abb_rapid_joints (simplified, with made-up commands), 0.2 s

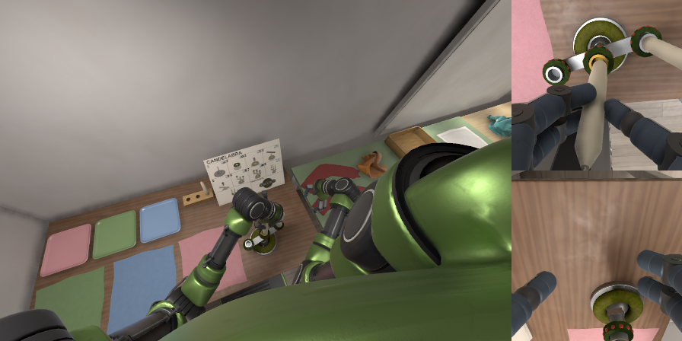R joints 51 -14 111 39 -81 128, 332 -392 198, -1 21 -98, -100 -8 0, 63, tips 0 -41 145, 12 39 147, -12 40 147. L joints -55 1 118 27 -91 139, 276 -136 319, 1 4 -100, -22 -98 -4, 6, tips 0 13 145, 12 -9 146, -12 -12 146. Torso joints 808. Base. Head -20 58. Camera 97 -25 1039, 50 -18 -85, -34 -94 0
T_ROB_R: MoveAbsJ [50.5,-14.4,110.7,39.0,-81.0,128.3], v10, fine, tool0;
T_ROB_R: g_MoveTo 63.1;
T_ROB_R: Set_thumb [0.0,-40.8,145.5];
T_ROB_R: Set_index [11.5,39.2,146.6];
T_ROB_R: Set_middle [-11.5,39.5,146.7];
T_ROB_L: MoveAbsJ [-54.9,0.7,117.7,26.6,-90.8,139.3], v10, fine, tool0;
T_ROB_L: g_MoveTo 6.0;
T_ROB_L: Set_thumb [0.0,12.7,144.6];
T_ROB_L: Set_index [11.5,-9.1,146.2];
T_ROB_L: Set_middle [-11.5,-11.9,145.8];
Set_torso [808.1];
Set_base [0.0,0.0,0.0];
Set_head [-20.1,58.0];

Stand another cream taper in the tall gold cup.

T_ROB_R: g_MoveTo 63.6;
T_ROB_R: Set_thumb [0.0,-41.1,145.5];
T_ROB_R: Set_index [11.5,40.1,146.6];
T_ROB_R: Set_middle [-11.5,40.6,146.7];
T_ROB_L: MoveAbsJ [-55.6,0.4,117.2,25.4,-90.3,139.1], v30, fine, tool0;
T_ROB_L: g_MoveTo 0.0;
T_ROB_L: Set_thumb [0.0,2.0,139.9];
T_ROB_L: Set_index [11.5,1.7,141.4];
T_ROB_L: Set_middle [-11.5,-3.1,142.0];
Set_base [-0.2,0.1,0.0];
Set_head [-20.2,58.1];
